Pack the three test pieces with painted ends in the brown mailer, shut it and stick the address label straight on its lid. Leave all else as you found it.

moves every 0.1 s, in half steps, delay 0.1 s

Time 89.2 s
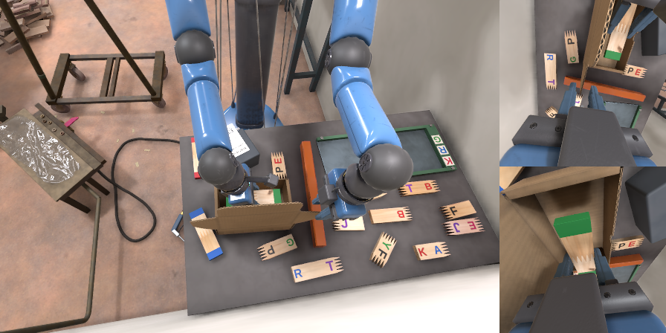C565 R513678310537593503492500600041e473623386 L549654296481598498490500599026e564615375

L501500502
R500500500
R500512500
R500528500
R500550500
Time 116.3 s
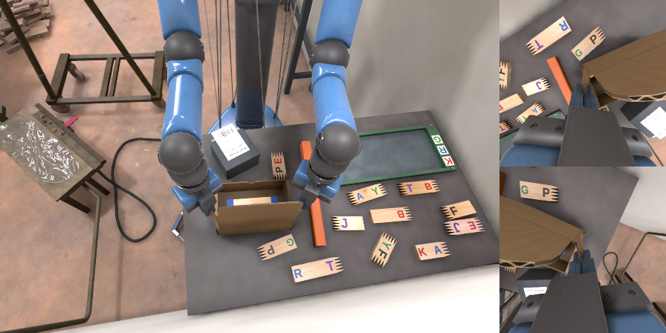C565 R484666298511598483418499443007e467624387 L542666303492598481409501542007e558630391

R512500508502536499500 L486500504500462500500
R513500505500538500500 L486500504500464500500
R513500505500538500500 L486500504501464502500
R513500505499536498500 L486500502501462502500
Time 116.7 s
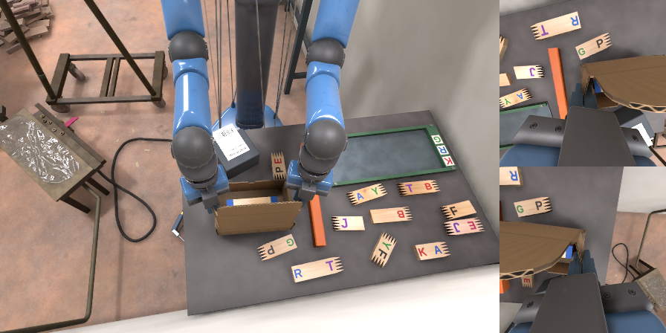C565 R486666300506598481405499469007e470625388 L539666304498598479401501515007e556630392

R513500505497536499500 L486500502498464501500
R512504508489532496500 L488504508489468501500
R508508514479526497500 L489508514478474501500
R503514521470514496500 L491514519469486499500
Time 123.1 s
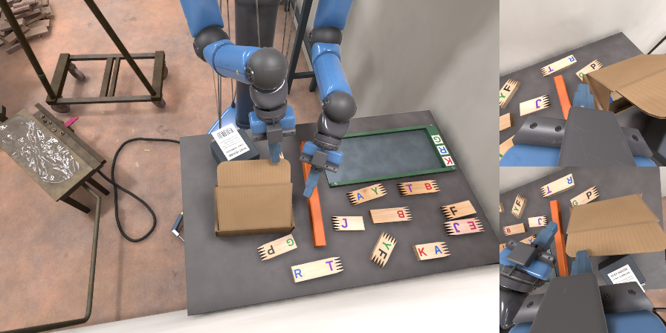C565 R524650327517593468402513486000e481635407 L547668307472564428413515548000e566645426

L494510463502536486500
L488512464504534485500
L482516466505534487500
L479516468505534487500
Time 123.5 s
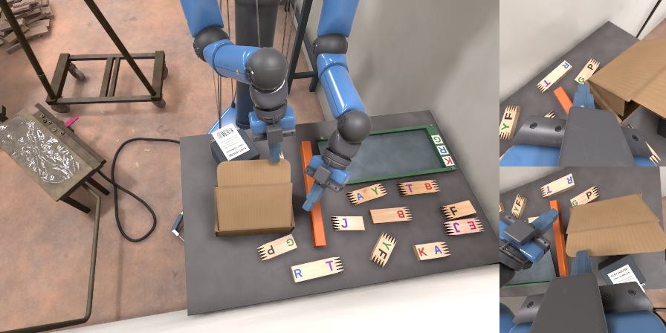C565 R524650327517593468402513486000e481635407 L545670299461569439431522569000e567641412

L475518470504534485500
L470520472505534487500
L466522474507534486500
L463524473507534486500
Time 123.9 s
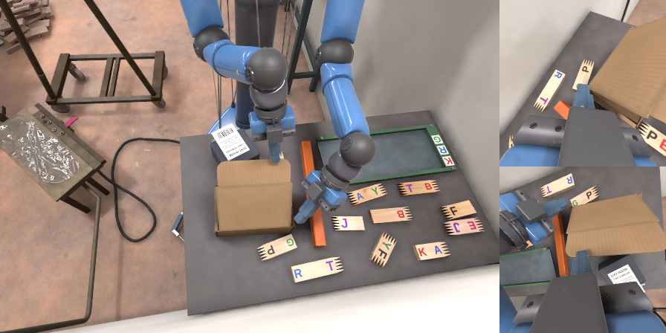C565 R524650327517593468402513486000e481635407 L539675292454575453454525585000e566634398

L460526474508534488500
L456526476508532490500
L457524478508530490500
L461522482507528490500
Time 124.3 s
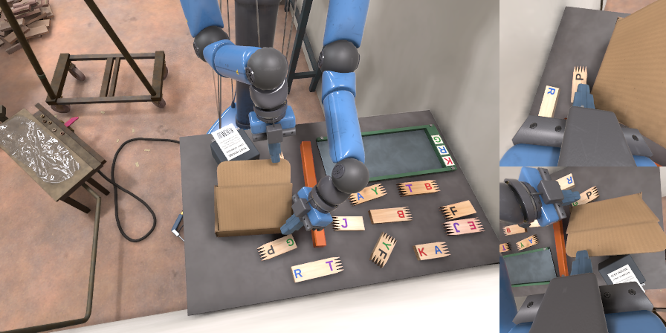C565 R524650327517593468402513486000e481635407 L530680287451582470479522595000e563622382

L473524495506520493500
L484526503505512496500
L492522512
R499502498498500501500 L498512514
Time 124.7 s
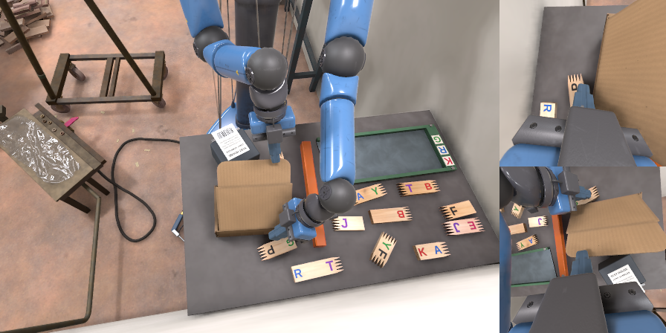C565 R524650327517593468402513486000e481635407 L525685286451585480493519598000e560615375

R498504501491502500500 L501508511
R500506504479504498500
R498512510471502498500
R499514512466500498500
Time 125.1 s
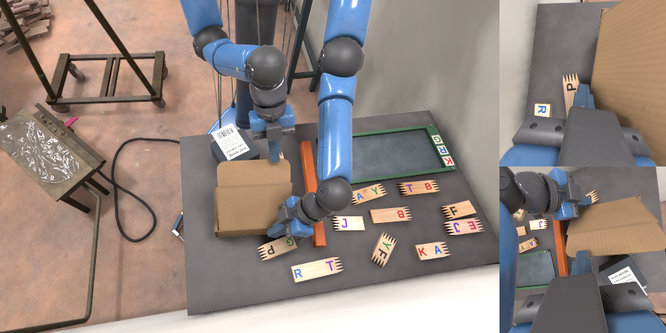C565 R524651327517589458402512487000e478639414 L525687288451585480493519598000e560617377

R498522514463500497500 L500498500
R498528519462500498500
R498536519462502498500
R499542516463500497500
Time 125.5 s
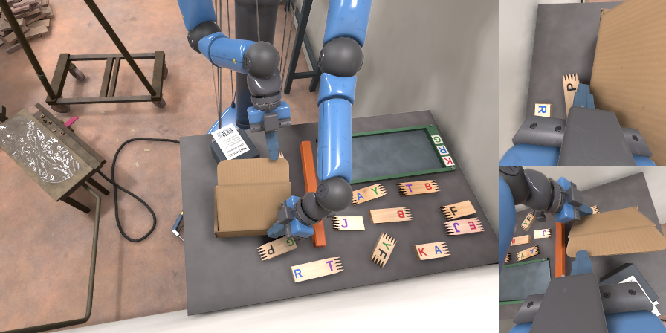C565 R524656331519574436402510484000e470645431 L525687288451585480493519598000e560617377

R499552512471498498500
R499558503478500499500
R500562487485500500500
R503562472496500500500 L498502505498500501500
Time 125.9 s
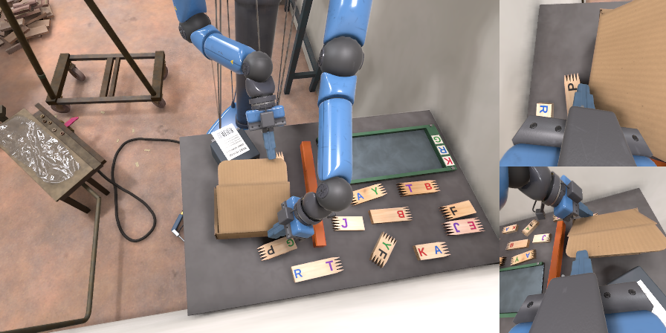C565 R523666334519560422402508482000e463647441 L525686287451585479492520598000e560616376

R504554461506500499500 L499502507489500501500
R504544456515500500500 L499500507482500499500
R503532459522500501500 L499502507484500499500
R502522466522500501500 L498502505487502500500
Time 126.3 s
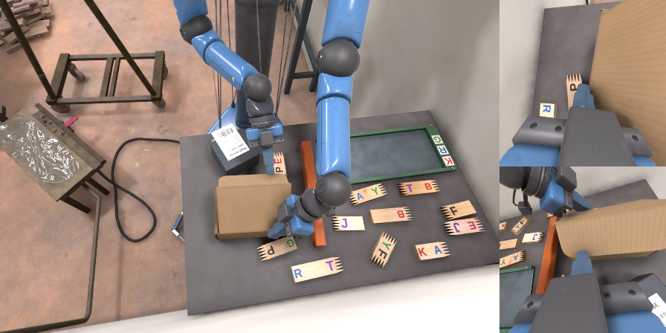C565 R524677326519565427402509483000e468646433 L525686287452583470492530595000e561624383

R502518479516500501500 L498502505485502500500
R501516493510500502500 L498502505480500500500
R500510500509500500500 L497502503475500498500
R501500502509500500500 L497502503471500498500
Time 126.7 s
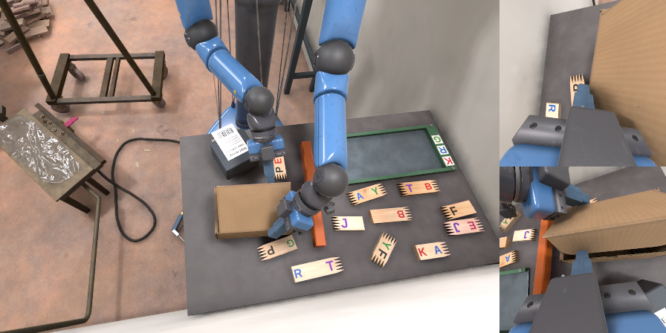C565 R524681323518574435402510484000e471644428 L525685287453578460493542590000e561629390

R501498506509500500500 L497502503469500499500
R498498510507500501500 L497502503469500499500
R498498510504500500500 L499502503471500500500
R499498507 L500504504478498499500
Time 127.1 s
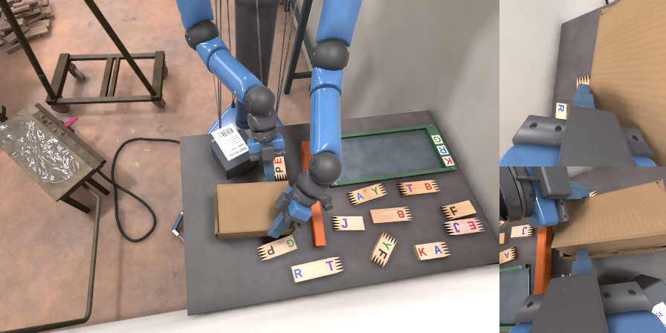C565 R524681325518577439402511484000e471644427 L525685287454568444495561579000e561635399

R500500504502500499500 L499504503487498500500
hold
hold
hold
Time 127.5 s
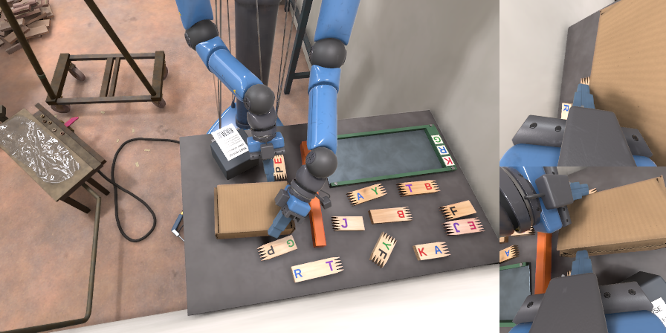C565 R524681325519578440402511484000e471644428 L525684287454564438495567574000e561636402

R496498520499498503500 L498492496
R493496538497494503540 L500478491
R485494544493486510500 L500462496
R476490539489478514500 L501456511503500501500
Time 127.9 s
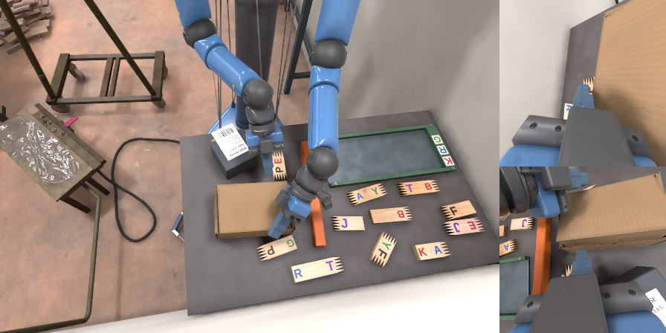C565 R522681332519577439403507479000e468646433 L525680286454564438494567574000e561636401

R472488535486472517500 L503466545515500504500
R472488530487472519500 L506482576525500506500
R474488529485472520500 L508490595532500507500
R474488529485472520500 L508496595535500508500
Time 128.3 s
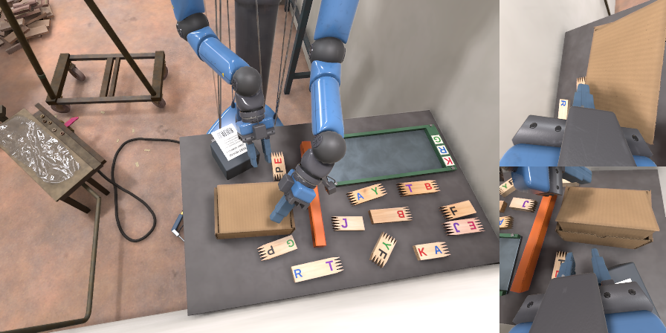C565 R516678339522573436409491459040e461647443 L526675300452571449492554584000e563640409

R474490529485472520500 L505510568536500506500
R474490529484474518500 L501526535537502503500
R471490528485474520500 L500532513537502503500
R471492528485474520500 L499532507534500502500
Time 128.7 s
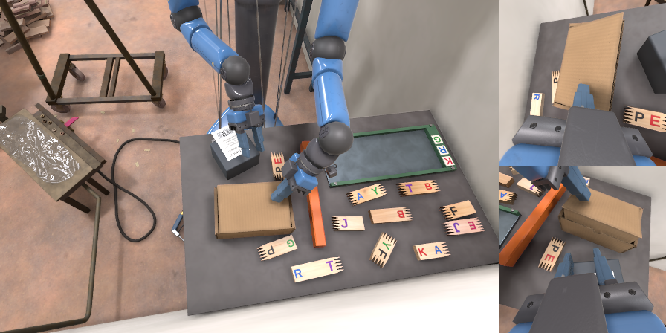C565 R510676346525569432423472443040e455647453 L526679310449580469490530595000e564639407

R473492528485474520500 L500526504527500501500
R474492529483474521500 L499518503521500502500
R474492529483476521500 L499512503513500500500
R475492531484476523500 L500510504509500500500
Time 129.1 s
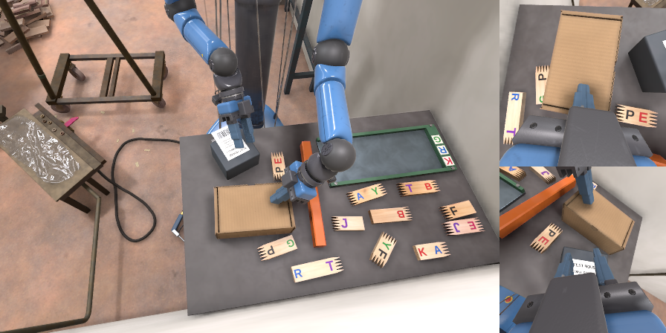C565 R504674352528565429440454434040e450645463 L526683310448583483490514598000e563636400

R472492530484476523500
R472496530483476521500 L499506503502500499500
R474498529483476521500
R474498529484476523500
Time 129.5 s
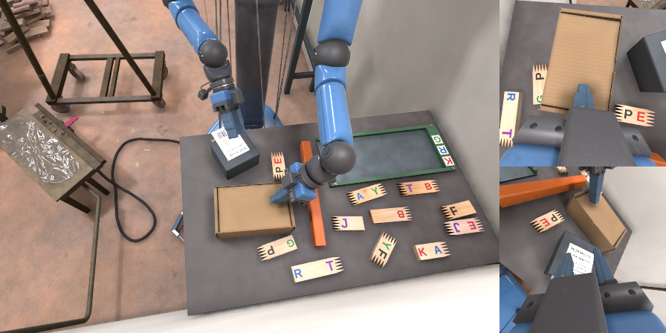C565 R498673359531560426462437432040e446642474 L526683310448584484490513599000e563635400

R474498529484476523500
R474500529481476522500
R474502529481476522500
R474504529482476524500
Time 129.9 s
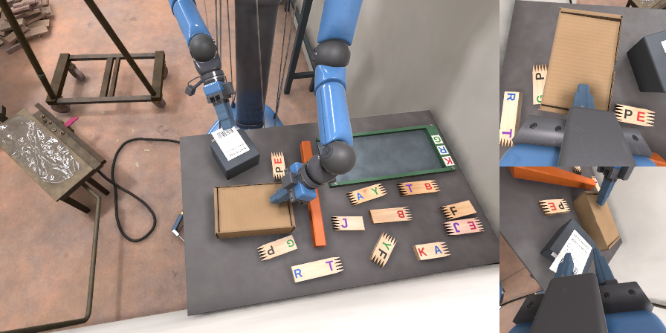C565 R492673365535556425486424437040e446637485 L526683310448584484490513599000e563635400

R475506527482476524500
R475508527483476521500
R476514529483476521500
R478518528485478520500
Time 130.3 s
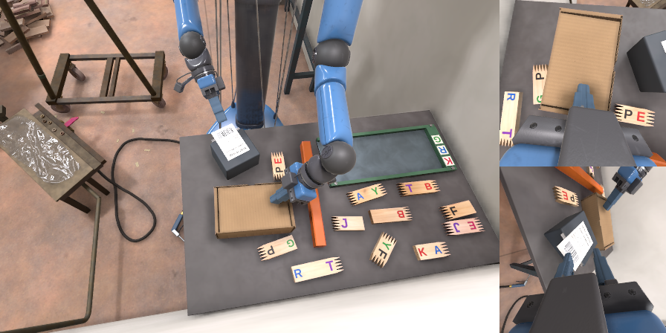C565 R487675372540552424510416447040e452633494 L526683310448584484490513599000e563635400

R481520522488480517500
R487518515491482513500
R492516510493488508500
R494512507495492504500
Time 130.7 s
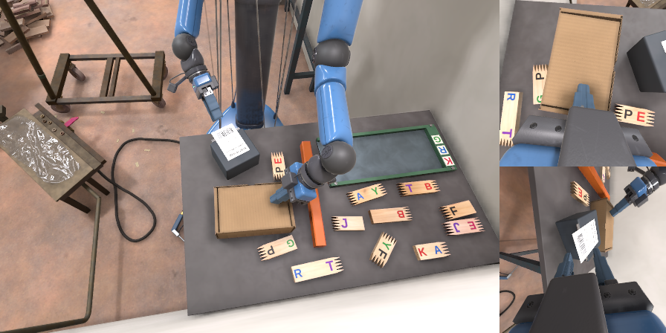C565 R483679375544550425524413456040e462632497 L526683310448584484490513599000e563635400

R498506505497496503500
hold
R500500500
hold
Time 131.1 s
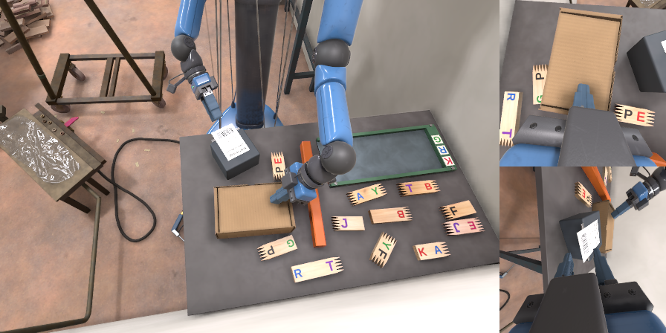C565 R483680376545550426526413457040e463632497 L526683310448584484490513599000e563635400

R501500497 L499502503
R506504489 L499490503
R511510480 L501476497
R515510471 L509462472
R519508465 L519460450
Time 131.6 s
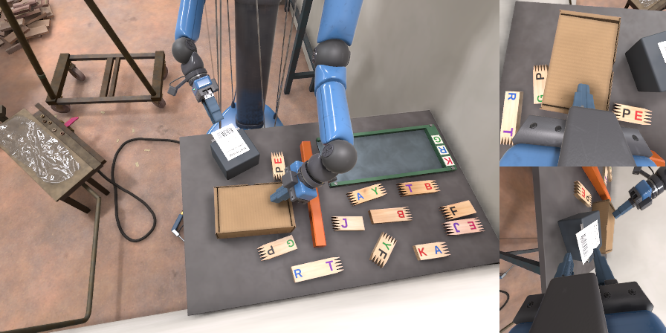C565 R485681373545550426526413457040e459634493 L527680310448584484490512599000e563634397

R518504468 L521470449
R515502475502500499460 L515482460
R509500487 L509490481
R505500496
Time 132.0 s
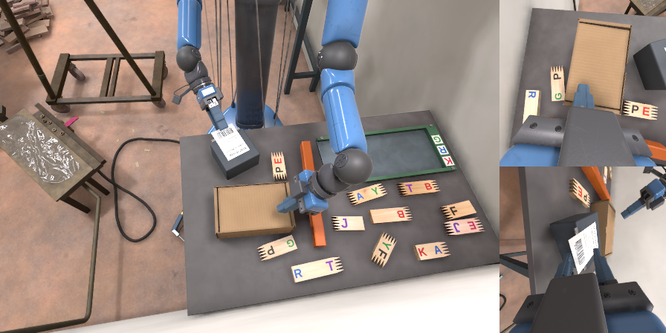C565 R488682366545550426526413457040e455637488 L530674300448584484490512599000e565629389

hold
L498498501
hold
hold
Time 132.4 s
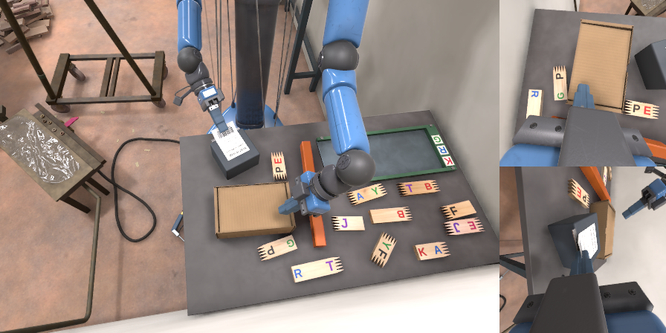C565 R489682366545550426525413457000e455637488 L531674300448584484490512599000e565629389

hold
hold
hold
R498500501500500500500
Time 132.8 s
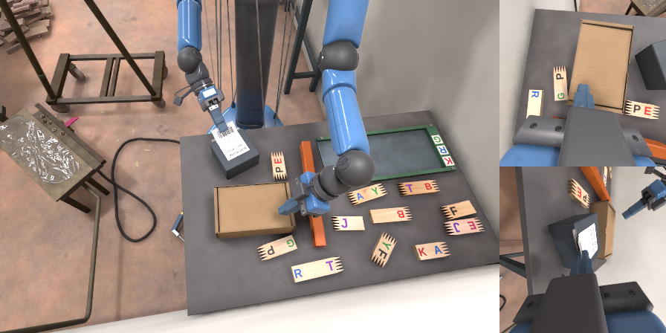C565 R489682366545550426526413457000e455637488 L531674300448584484490512599000e564629389

R498496501
R496480506
R492462512
R491448515
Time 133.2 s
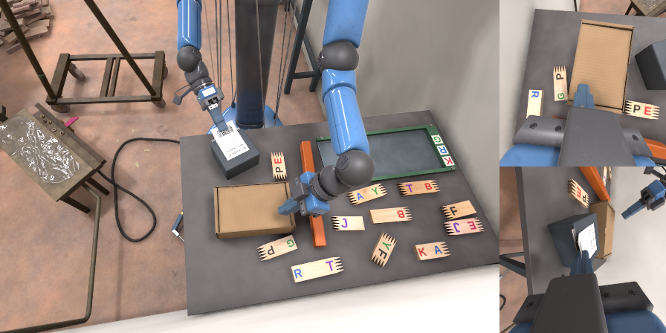C565 R488679367545550426526413457000e456636490 L530674300448584484490512599000e565629389

R491444515501502502500
R497450499503504501500
R507464477504506500500
R518478448505510502500
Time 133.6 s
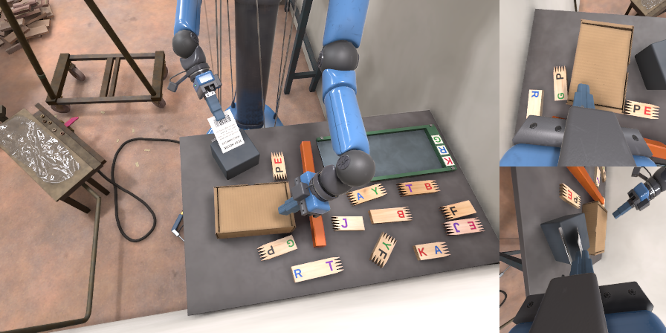C565 R487668368543551426525414455000e455636490 L531674300448584484490512599000e564629389

R528488426507516501500
R536494411507518501500
R540492405507520501500
R539490403508522503500
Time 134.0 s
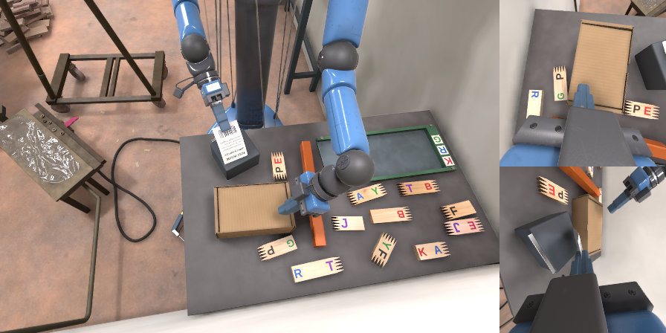C565 R494666351534556424521417448000e452644469 L530674300448584484490512599000e564629389

R538490406506522504500
R540492405505522502500
R540492405504520500500
R537492408503520501500
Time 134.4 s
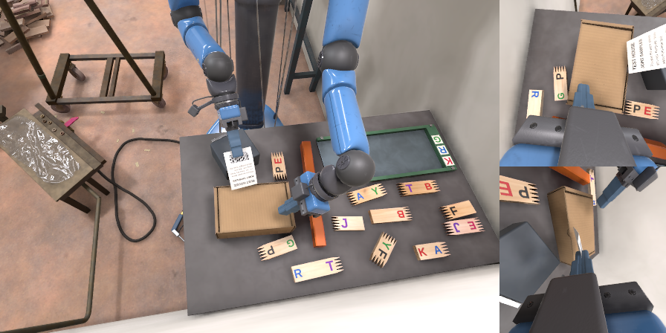C565 R503664330520560422513420442000e460647443 L531674300448584484490512599000e564629389

R532492415503520503500
R528492430503516503500
R523492445501512502500
R517496464500508500500
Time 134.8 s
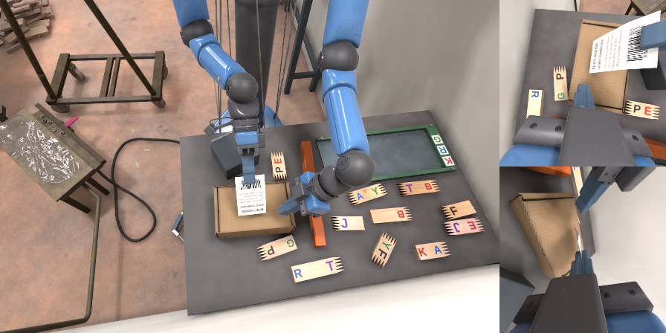C565 R510663312508562422506421439000e470644426 L531674300448584484490512599000e564629389

R510496478500504500500
R502498490500502500500
hold
hold
